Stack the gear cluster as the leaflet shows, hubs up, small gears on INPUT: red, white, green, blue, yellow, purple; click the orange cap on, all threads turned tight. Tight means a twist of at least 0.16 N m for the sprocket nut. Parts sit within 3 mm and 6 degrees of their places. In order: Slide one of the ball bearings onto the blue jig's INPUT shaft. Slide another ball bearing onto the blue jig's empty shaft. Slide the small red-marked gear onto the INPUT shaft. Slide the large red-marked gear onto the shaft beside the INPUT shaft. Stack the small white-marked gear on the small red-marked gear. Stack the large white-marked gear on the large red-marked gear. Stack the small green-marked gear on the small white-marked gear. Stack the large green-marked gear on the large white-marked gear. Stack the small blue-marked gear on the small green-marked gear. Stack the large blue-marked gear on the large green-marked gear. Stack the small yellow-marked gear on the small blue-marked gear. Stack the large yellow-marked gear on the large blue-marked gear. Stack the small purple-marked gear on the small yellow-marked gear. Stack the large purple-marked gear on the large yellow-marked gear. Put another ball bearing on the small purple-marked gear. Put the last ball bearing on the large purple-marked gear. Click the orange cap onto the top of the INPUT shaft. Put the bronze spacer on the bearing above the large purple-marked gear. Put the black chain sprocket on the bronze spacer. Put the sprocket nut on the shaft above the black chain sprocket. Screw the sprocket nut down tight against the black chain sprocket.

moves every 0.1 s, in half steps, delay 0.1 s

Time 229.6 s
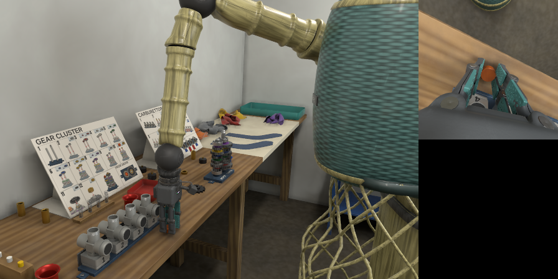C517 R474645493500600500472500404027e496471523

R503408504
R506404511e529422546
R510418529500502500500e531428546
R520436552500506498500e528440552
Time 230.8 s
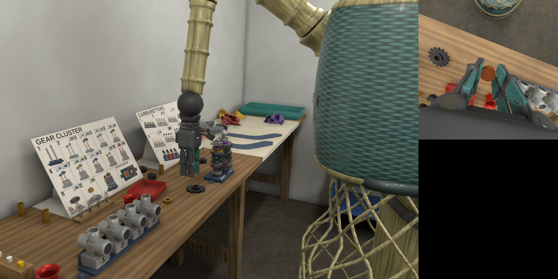C517 R490612532499600500460500408027e513437553

R538478593502508500500
R538476593500508500500
R537478598500508500500
R537480598502510500500
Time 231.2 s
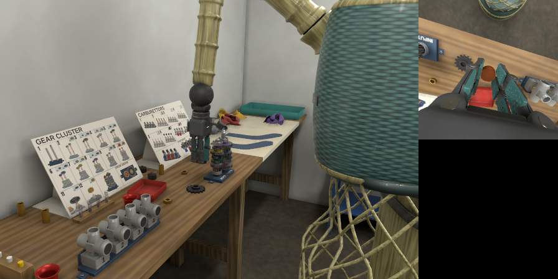C517 R499607553499600500455499411027e520431568

R539478595502510498500
R538476593502508498500
R539478595502508500500e556480578
R537478598502508500500e560482574
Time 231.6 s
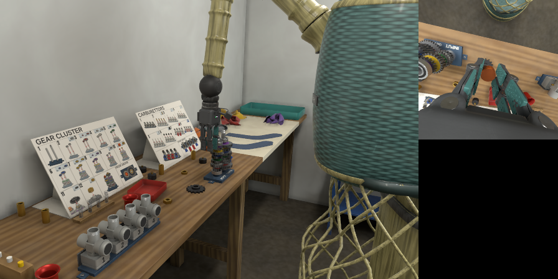C517 R507603574500600500449500414027e531427587

R534478590502508500500e565486583
R533480584502508500500e567490583
R529486574502508500500e561494568
R526490563500506500500e553496555
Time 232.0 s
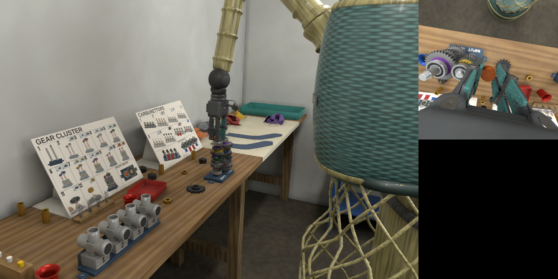C517 R515599594499600500444500417027e546425606

R520496550502504500500e534500537
R514502536502504500500e517504522
R507508519
R501508508
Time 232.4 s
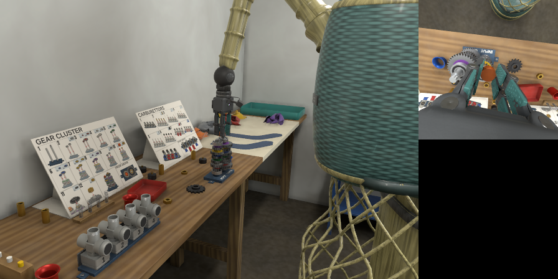C517 R519599604499600500441500419027e552426612

R500506502
hold
hold
hold
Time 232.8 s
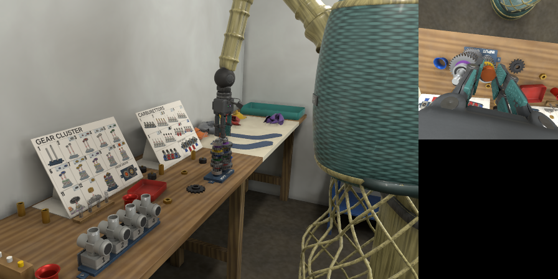C517 R519600604500600500441500419027e550426611

hold
hold
hold
R500500498
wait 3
R489500506
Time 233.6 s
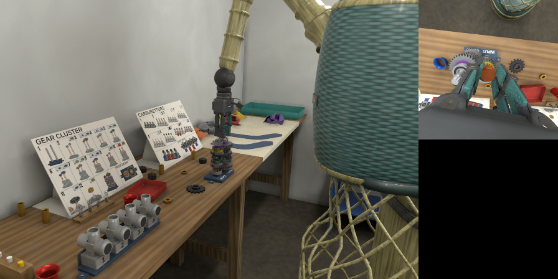C517 R519600604500600500441500419027e550426611

R478500513
R476510516500500498500
R480522513
R487524506
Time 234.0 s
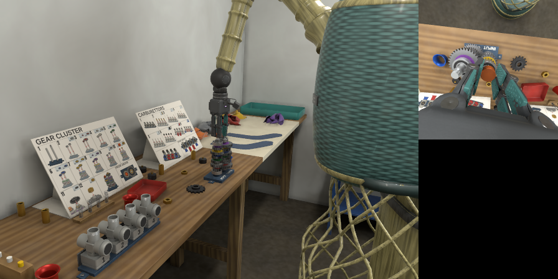C517 R514603607501600500441500419027e551431617

R494520499
R501520496
R502522498
R500524498
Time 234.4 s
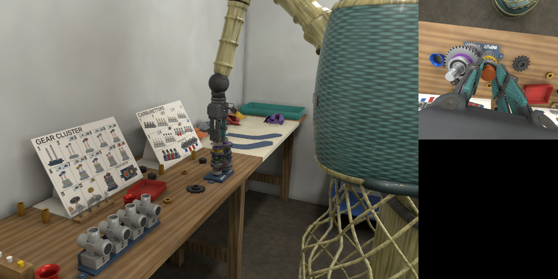C517 R514606608500600501441501419027e545433615

R500524498
R500524498
hold
hold
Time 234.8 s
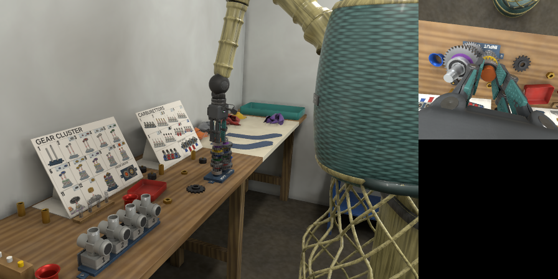C517 R514607608500600501441501419027e544433614

R500512498498500500500
R500504498
R500500498
R499496496
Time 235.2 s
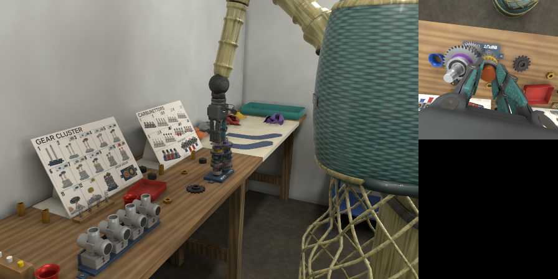C517 R514607608500600501441501419027e545433614

hold
hold
R499498496498500500512
hold
R500500498
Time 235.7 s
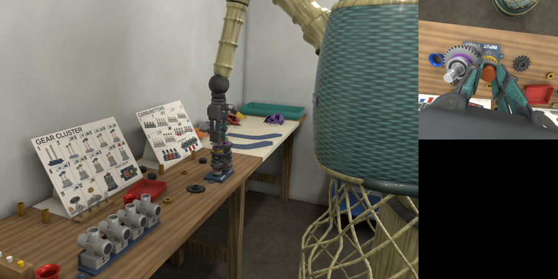C517 R514607607500600500441500419039e546433616

R500500500500500500500
hold
hold
R502500498
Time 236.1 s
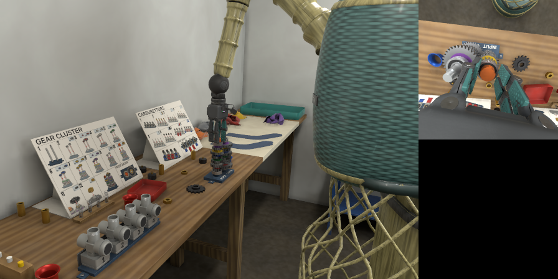C517 R514607607500600500441500419039e546433616

hold
hold
hold
R500486500
R500472500
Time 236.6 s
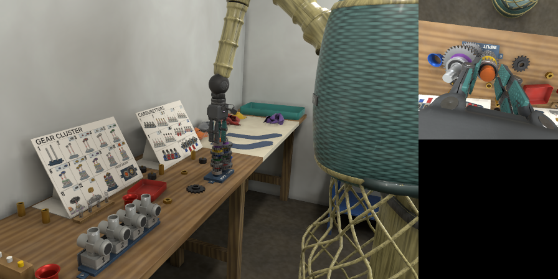C517 R514606607500600500441500419039e547433616

R502452500
R500442500500500500505e563468515
R486452502500502500500e549480515
R469474507500504500500
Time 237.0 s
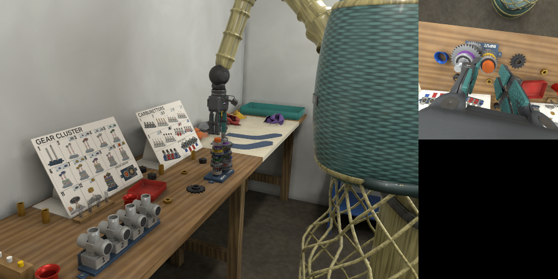C517 R513596608500600500441500419044e559427620

R442500517500508500500
R423524526500510500500
R421550526500510500500
R427570523500510500500
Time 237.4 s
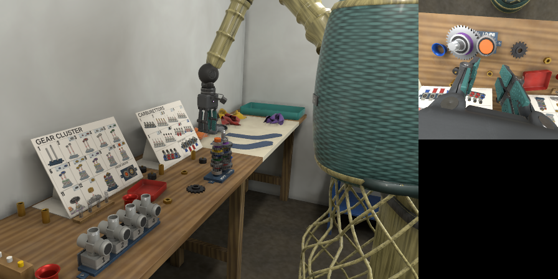C517 R498600613500600500436500423044e553436625

R438584517500508500500
R447592514500506502500
R453596513500506502500e424578493
R455596513500506502500
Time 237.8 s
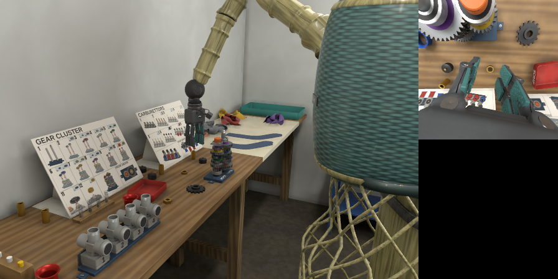C517 R486619617501600500431501427044e538454626

R457590511500504502500
R461580510500504502500
R469566509500504502500
R477552506
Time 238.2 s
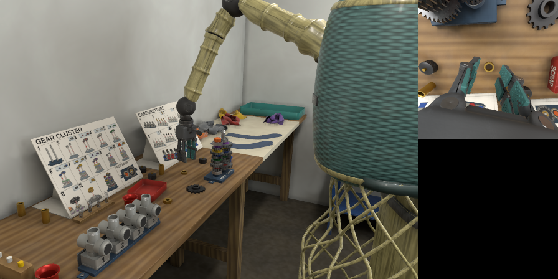C517 R478637619501600500429501430044e528470627

R486532502500502502500
R492516501
R496506501
hold
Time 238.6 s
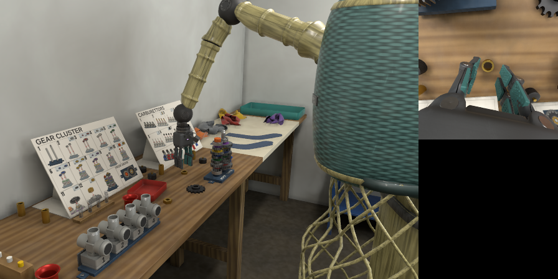C517 R475642620501600500428500430044e525475627

R500502498
hold
hold
hold
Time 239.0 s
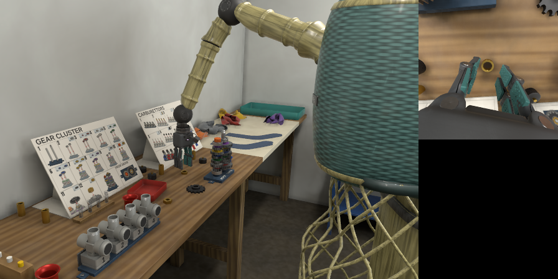C517 R475642620501600500428500430044e525475627

R504504497502500502500
R506512497
R505524495
R506534497
R502530500
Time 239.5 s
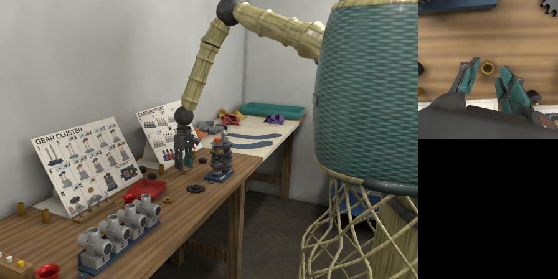C517 R476646619500600501428501430044e522478625

R500520500
R500510498
R502504498500498500460
R502500498500498500460
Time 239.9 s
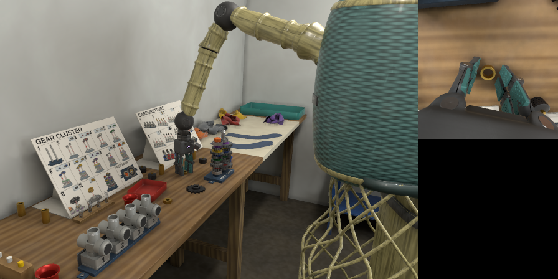C517 R476650620500600501428500430044e521481625

R500498500500502500461
hold
hold
R502500498
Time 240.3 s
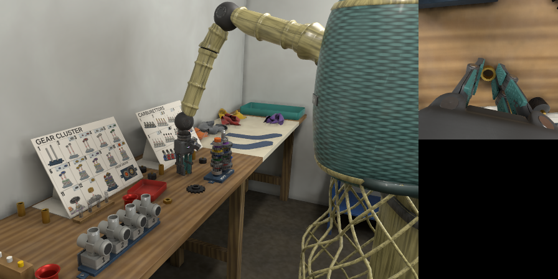C517 R476650620500600501428500430027e521481625

hold
hold
hold
R502486500
R504470499
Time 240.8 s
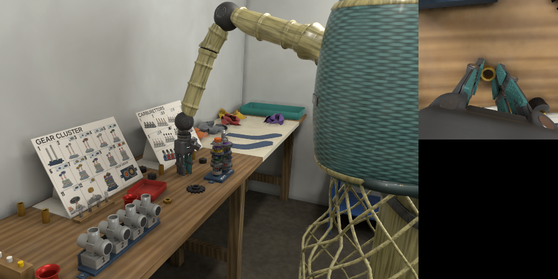C517 R476650620500600501428500430027e521480625

R512442498e520448499
R524420496
R536406497
R544402497
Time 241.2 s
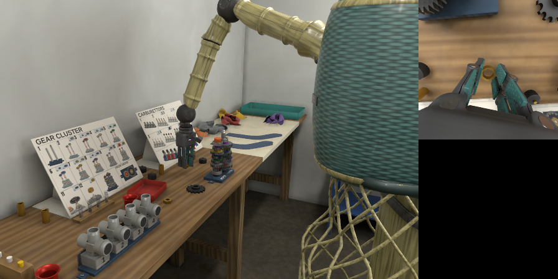C517 R480637619499600501428500430027e528466625

R548400497
R548400497e567412500
R550402497e570414497
R554402496e579418500
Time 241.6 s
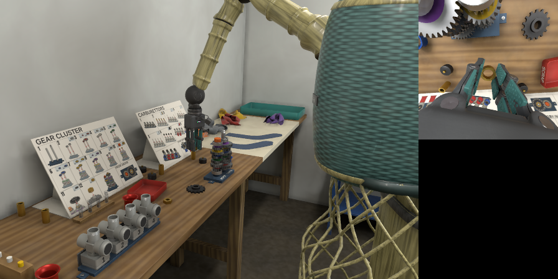C517 R490615619499600500428500430027e543446625

R560406495e585422501
R566414496e587428499
R576434497e580438494
R584454493e567448490
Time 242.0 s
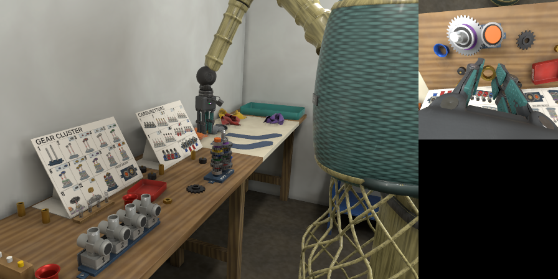C517 R504596618499600500428499430027e561430625

R584476493e547460487
R574492495e526472486
R558504495e510484486
R544510497e498490486
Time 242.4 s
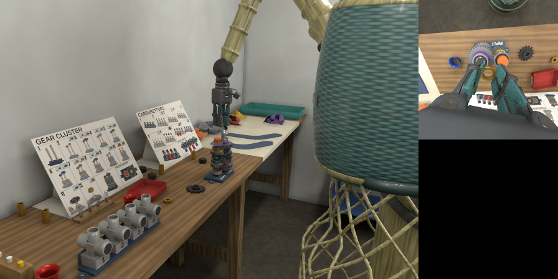C517 R521592617499600500428500430027e568423622

R526510498e491496491
R512508498e489500496
R506506499e491502497
Re496502499
